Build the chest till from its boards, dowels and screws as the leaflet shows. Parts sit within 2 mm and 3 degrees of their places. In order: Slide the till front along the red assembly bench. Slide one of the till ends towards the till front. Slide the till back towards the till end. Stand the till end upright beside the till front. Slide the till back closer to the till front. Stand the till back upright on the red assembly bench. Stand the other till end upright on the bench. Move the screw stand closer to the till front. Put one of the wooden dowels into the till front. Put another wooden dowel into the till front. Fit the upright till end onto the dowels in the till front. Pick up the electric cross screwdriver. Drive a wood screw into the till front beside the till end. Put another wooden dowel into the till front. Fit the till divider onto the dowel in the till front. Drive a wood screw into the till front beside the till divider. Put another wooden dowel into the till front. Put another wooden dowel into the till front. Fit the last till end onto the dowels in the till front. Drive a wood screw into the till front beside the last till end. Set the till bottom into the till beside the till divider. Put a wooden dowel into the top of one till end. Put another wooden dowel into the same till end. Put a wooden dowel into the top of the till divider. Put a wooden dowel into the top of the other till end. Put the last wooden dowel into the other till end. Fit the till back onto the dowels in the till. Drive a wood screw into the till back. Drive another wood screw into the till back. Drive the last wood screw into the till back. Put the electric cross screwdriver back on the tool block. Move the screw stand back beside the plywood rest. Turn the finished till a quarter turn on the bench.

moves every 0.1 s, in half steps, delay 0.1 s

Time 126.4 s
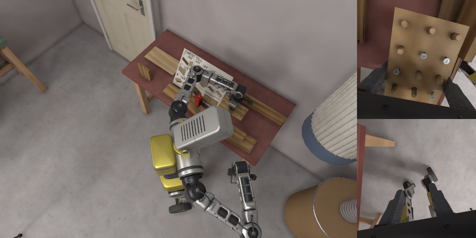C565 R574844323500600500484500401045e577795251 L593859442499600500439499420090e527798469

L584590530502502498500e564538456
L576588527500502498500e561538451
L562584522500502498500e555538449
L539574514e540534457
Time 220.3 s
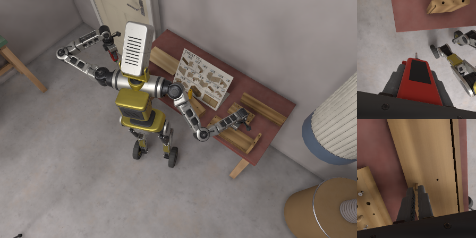C565 R595881416500600500437500422000e530827383 L385818526500600500555500417042e321783498

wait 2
R498504501
R498510501
R500518500
R502524499
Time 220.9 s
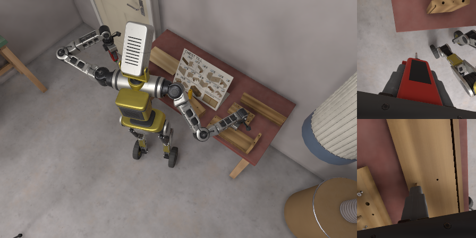C565 R594882416500600500437500422000e530827384 L385818526500600500555500417042e321783498

R502526499
R502530499
R502530499
R501530497
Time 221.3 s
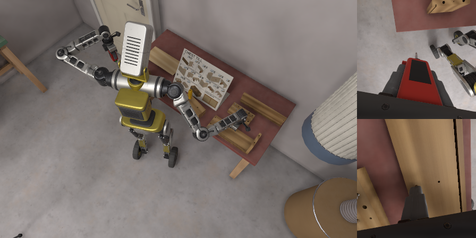C565 R594884416500600500437500422000e530828384 L384819526500600500555500417042e321783498

hold
hold
R501522497
R499512498
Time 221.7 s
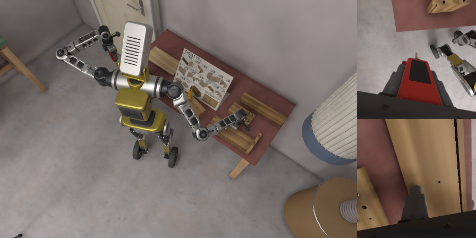C565 R594885416500600500438500422000e530828384 L384819526500600500555500417042e321783498

R494494500
R485472507501496502500
R467452526500482500500
R442450547500470500500
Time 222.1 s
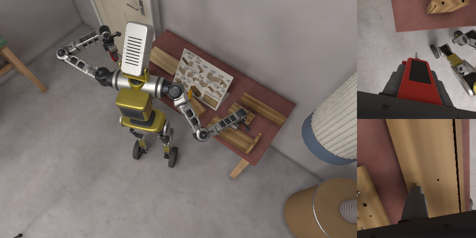C565 R592880418500600500440500420000e529826382 L385818526500600500555500417042e321783498

R419458565500460500500
R403464577500452500500
R394466580501450502500e490500495
R394466580499448503500e505500503
